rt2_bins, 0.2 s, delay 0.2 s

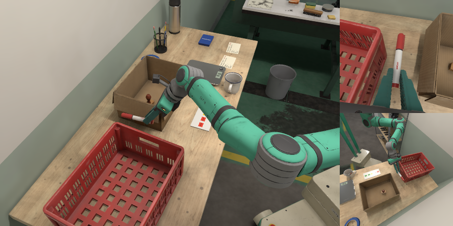R 654 -478 166, 48 -30 -82, -64 -76 -9, 15. Camera 854 217 953, -27 -64 -72, -92 39 0

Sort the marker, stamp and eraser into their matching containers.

0 146 145 155 127 131 150 255
